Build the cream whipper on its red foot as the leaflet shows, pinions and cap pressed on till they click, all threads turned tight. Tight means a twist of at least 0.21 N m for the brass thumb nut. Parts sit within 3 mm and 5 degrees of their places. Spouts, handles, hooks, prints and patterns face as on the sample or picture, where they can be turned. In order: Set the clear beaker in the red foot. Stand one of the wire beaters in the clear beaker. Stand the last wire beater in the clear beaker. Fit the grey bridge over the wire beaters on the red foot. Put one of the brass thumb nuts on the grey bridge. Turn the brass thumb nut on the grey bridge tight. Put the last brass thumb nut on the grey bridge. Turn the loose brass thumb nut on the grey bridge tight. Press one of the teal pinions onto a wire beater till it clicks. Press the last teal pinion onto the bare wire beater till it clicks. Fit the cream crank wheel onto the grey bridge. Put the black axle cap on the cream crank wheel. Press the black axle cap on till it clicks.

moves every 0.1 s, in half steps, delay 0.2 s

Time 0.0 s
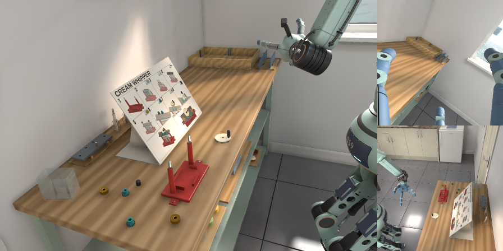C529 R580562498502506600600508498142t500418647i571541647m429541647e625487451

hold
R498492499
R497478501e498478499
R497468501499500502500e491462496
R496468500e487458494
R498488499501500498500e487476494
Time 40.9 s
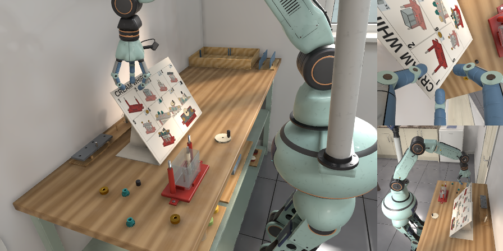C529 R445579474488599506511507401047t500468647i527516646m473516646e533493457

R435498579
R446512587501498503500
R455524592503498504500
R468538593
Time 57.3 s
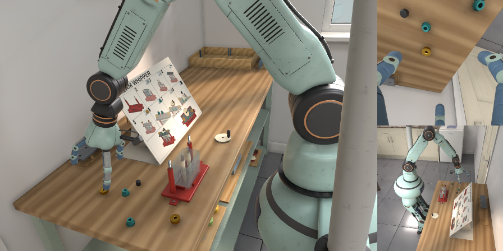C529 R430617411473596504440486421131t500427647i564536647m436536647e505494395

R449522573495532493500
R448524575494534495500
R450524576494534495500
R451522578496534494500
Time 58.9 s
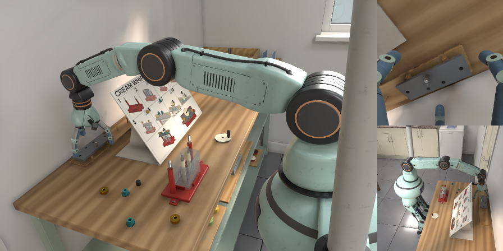C529 R402633468491599506401492487132t500426647i564537647m436536646e482550424

hold
R496512498
R491528496
R489538495500502500500
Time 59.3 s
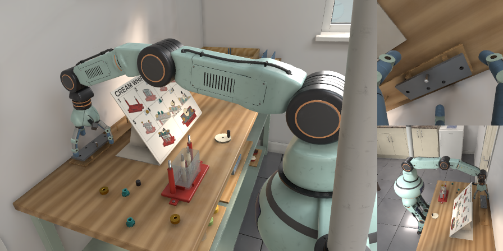C529 R402634468491599506401492487132t500426647i564537647m436536646e482552424

R490542497
R494540499
R496532500
R497518501
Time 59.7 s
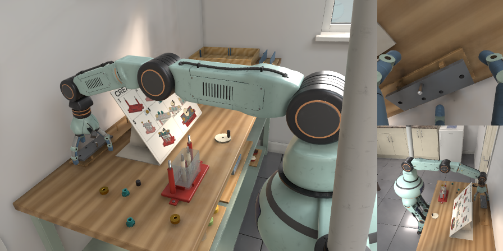C529 R400642467492599506401492488132t500426647i564537647m436536646e480562424

hold
hold
hold
Rt500507500i496498500m505498500
hold
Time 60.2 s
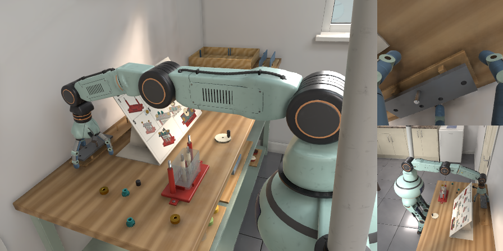C529 R400644467491599506401492488131t500426647i564537647m436536646e480565424

Rt500505500m505498500
Ri497498500m505497500
Ri497498499m505497500
Rt500501500i497498500m505497500
Rt500503500i496498500m500500501
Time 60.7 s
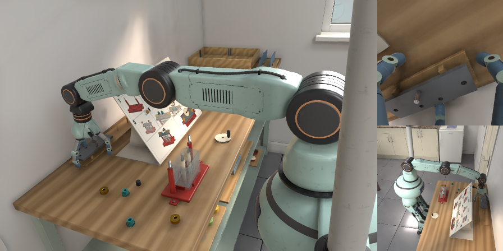C529 R400644467491599506401492488118t500433647i558533647m443533646e480565424

Rt500503500i495498500m499501500
Rt500503500i496498500
Rt500503500i496498500
Rt500503500i496497500
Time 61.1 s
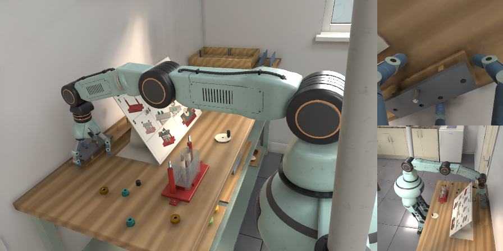C529 R400644467491599506401492488111t500436647i553531647m444533646e480565424

Rt500503500i496497500
Rt500498500i496498500
Ri496498500
Ri496498500
Ri496498500
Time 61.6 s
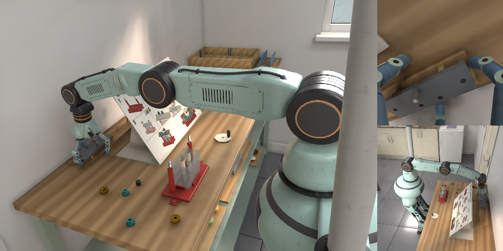C529 R400644467491599506401492488107t500438647i549528647m443533646e480565424

Ri496498500
Ri499500500
Rt500507500i494497500m507496501
Rt500514500i487492499m515491501
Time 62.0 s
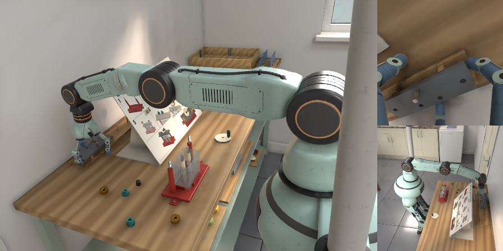C529 R400644467491599506401492488105t500436647i545526647m443533646e480565424

Rt500519499i479488496m523486499
Rt500516499i480489496m521487499
Rt500516498i482490495m519488497
Rt500519496i482490494m519489494
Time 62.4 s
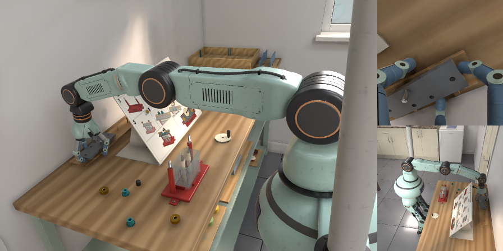C529 R400644467491599506401492488064t500455646i528516644m463522646e480565424

Rt500519496i483491495m518489494
R500500500t500519496i486491496m517488494
Rt500516496i490493497m516486494
Rt500514497i490495497m517485493
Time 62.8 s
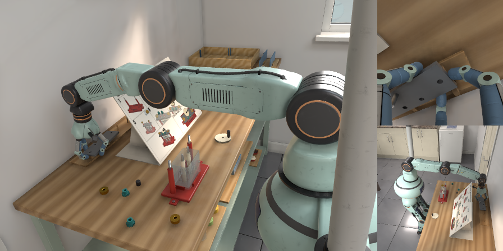C529 R400645467491599506401492488039t500468644i515509641m472519645e480565424

Rt500509499i489494497m509493498
Rt500508499i489494496m507497499
Rt500505500i492495498m504500500
Rt500503501i494496499m505501500
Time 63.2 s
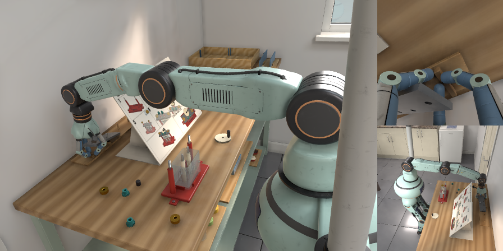C529 R399644467491599506401492488013t500482642i508505641m485506641e480565424

R500502500500500500500t500504499i492495496m508499498
Rt500506498i490494494m510498496
Rt500507497i488492492m512497494
Ri489493493m510497495
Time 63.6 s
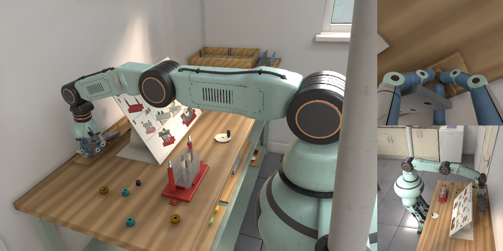C529 R400644467491599506401492488012t500483643i507504642m485506642e480565424

hold
hold
R499500497t500502499i491495494m502499499
R498498495t500495502i502501500m494503504
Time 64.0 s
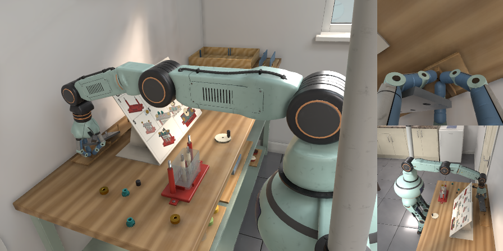C529 R400644467491599506401492488005t500486642i507504642m492505639e480565424

R496498494t500488505i514508504m485508507
R496498494t500486505i519511505m484509507
Rt500486505m486508505
Rt500491502m488506504
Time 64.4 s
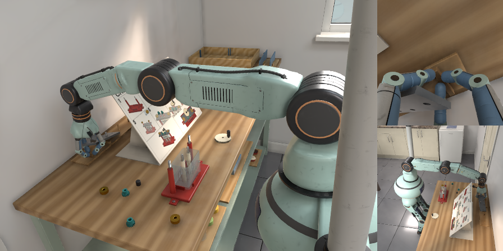C529 R399643466491599506401492488027t500476646i517510645m482511644e480563423

Rm490505503
hold
Ri501500500m493503501
Rt500501499m494502501
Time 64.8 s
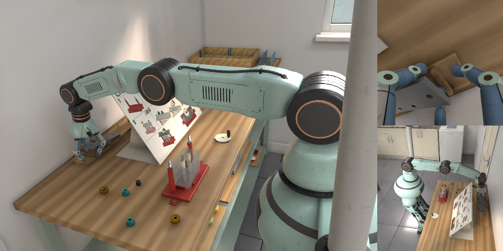C529 R399643466491599506401492488045t500467648i525515646m474515647e480563423

Rt500502499
Rt500503499i497498499m503498499
R498496499t500501500i499499500m502499500
R497492496t500498501i501501500m501500500
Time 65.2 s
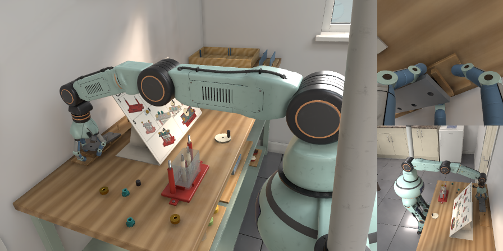C529 R399644466491599506401492488048t500468647i525514646m469518648e480564423

Rt500496501i504503501m498501500
Rt500494500i506504500m496502500
Rt500486499i514508500m488507499
Rt500473498i522513500m476513498
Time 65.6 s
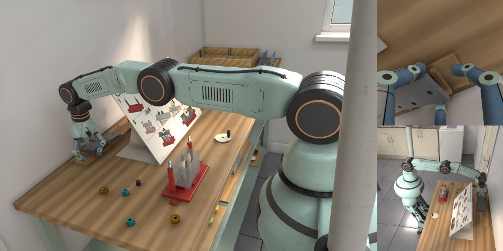C529 R399643465491599506401492488054t500463648i527516647m468519648e480563423

Rt500476498i521512500m480511498
Rt500488499m489506499
Rt500499500m498501500
R500496500i503501500
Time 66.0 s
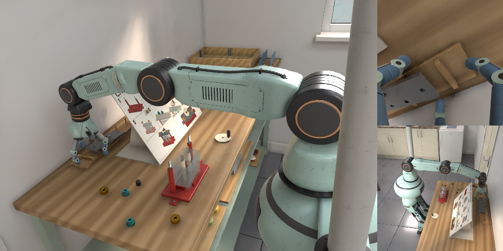C529 R399643465491599506401492488104t500438646i549529647m447531646e480563423

R500484500
R501472498499500502500
R503470490495500502500
R503472484489498499500
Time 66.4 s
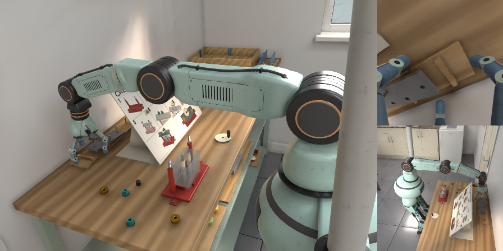C529 R399639465491599505401491488105t500439646i552530647m448531647e480559423

R507474477483498498500
R509476473482498500500
R507478477484498501500
R506486483488498501500
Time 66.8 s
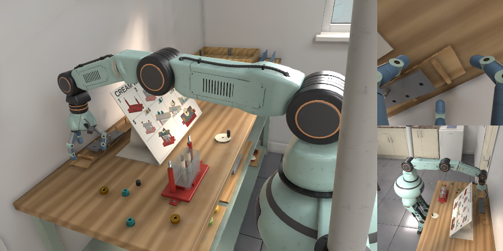C529 R400633460490599495401490488105t500439646i552530647m448531647e481554423

R504494493493498501500
hold
R500500500
hold
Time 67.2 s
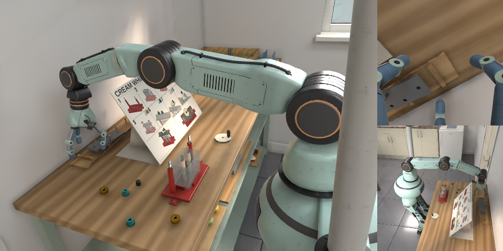C529 R401631458490599489401489487105t500439646i552530647m448531647e482552424

B500499500
B500494500
B501487500
B502479500
B502473500
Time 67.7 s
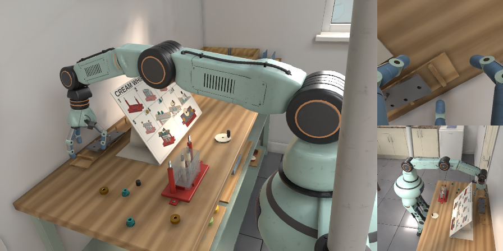C529 R401631460490599490401489487105t500439646i552530647m448531647e483552426

B502471500
B503472500
B503474500
B502481500
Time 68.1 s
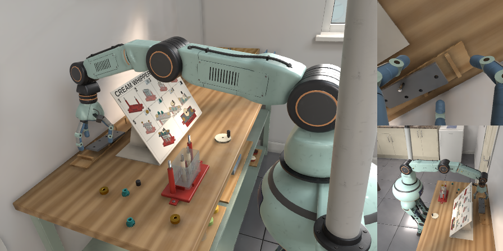C529 R406631472490599489401489487105t500439646i552530647m448531647e487552438

B500490500
hold
hold
hold
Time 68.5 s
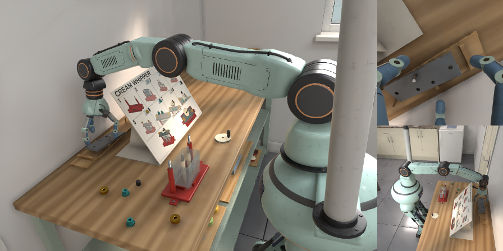C529 R408631477490599489401489487105t500439646i552530647m448531647e489552443

hold
hold
hold
hold
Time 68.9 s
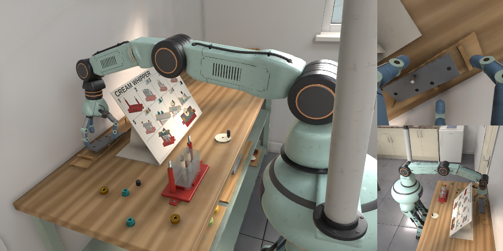C529 R407631477490599489401489487105t500439646i552530647m448531647e488552443

R498512499t500498500i502501500m499500500
R496526498
R496534498t500499500
R497534496
R497532496
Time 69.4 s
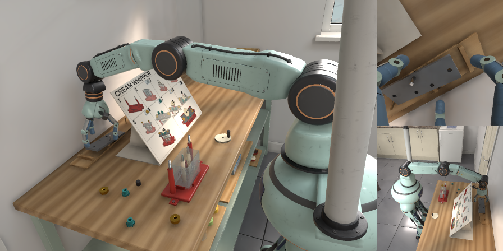C529 R407635476490599489401489487107t500438646i553530647m447530647e488556443

R496526498
R496516498
hold
hold
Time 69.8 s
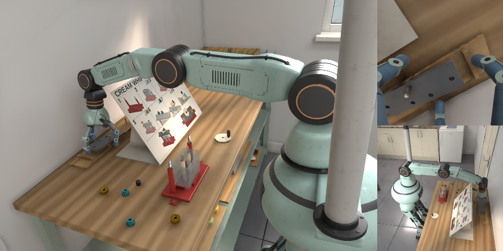C529 R406641476490599489401489487107t500438646i553531647m447530647e487561443

hold
Rt500513500i490495500m510494500
hold
Ri490495500m510494500
Rt500504500i490494500m499501500
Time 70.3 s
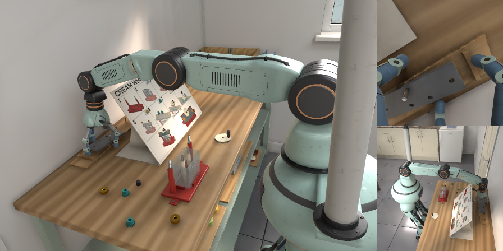C529 R406642476490599489401489487096t500445647i549528647m452528647e487561442

Rt500503500i490494500
Rt500504500i490494500
Rt500511500i489494500
Rt500512500i489494500
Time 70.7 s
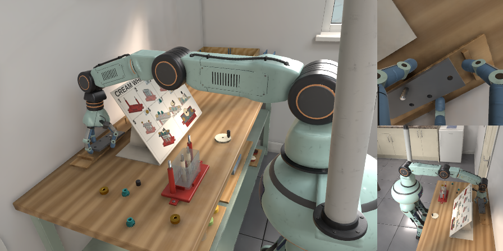C529 R406642476490599489401489487080t500452647i537522647m454527647e487561442

Rt500512500i489493500
Rt500512500i500500499
R502500501t500512500
Rt500502499i493496498m504498500
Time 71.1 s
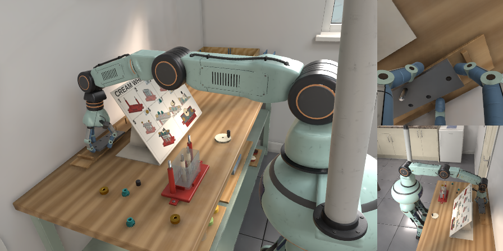C529 R406641476490599489401489487064t500466647i527516648m453527647e487561442

Rt500504497i484491495m513492499
Rt500509495i477487491m523486496
Rt500513495i479489491m522486496
Rt500513495i485493493m520486496
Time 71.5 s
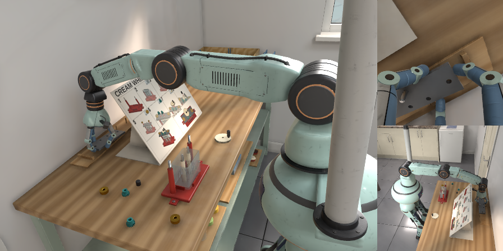C529 R406642476490599489401489487055t500471646i523512646m456527647e487560442

Ri487495494m518485496
Rt500513495m518484496
Rm517483496
R500490500
R500472500
R499452493500502500500m517482496
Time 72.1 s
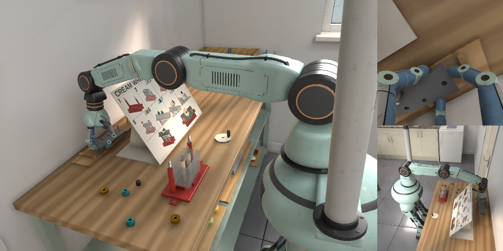C529 R406641476490599489401489487051t500472645i520511645m457526646e487560442

R498440481500504500500
R495434460501512498500i492494497
R492438434500522496500
R491450422498530495500i495495499
